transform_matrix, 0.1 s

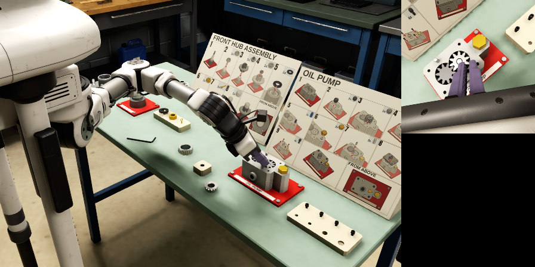R 644 -287 96, 53 -37 -76, -57 -82 0, 6. Base. Camera -131 -783 717, 62 59 -51, 69 -72 1
matrix: 0.625 -0.569 0.534 0.644 -0.436 -0.822 -0.366 -0.287 0.648 -0.004 -0.762 0.096; gripper: 0.006
base: 0.000 0.000 0.000

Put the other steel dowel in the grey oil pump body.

matrix: 0.627 -0.568 0.533 0.644 -0.436 -0.823 -0.364 -0.287 0.646 -0.004 -0.764 0.093; gripper: 0.000
